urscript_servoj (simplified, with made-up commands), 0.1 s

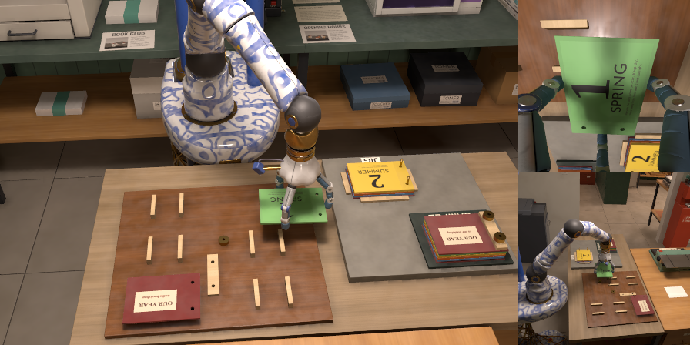R joints 5 32 34 102 -22 52 -106, 496 164 80, 1 0 -100, -82 57 -1, 123, tips 0 -68 147, 60 37 147, -61 32 146. Torso joints 573. Base. Camera 1400 -70 995, -74 12 -66, 16 99 0
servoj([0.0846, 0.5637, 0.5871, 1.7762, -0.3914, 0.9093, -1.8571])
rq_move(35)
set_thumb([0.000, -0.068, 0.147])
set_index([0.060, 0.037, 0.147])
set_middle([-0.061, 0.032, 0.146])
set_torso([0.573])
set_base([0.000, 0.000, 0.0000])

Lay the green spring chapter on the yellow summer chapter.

servoj([0.0038, 0.5341, 0.6026, 1.8261, -0.3816, 0.8937, -1.7522])
rq_move(61)
set_thumb([0.000, -0.060, 0.148])
set_index([0.055, 0.030, 0.148])
set_middle([-0.054, 0.029, 0.146])
set_base([0.000, 0.000, -0.0001])
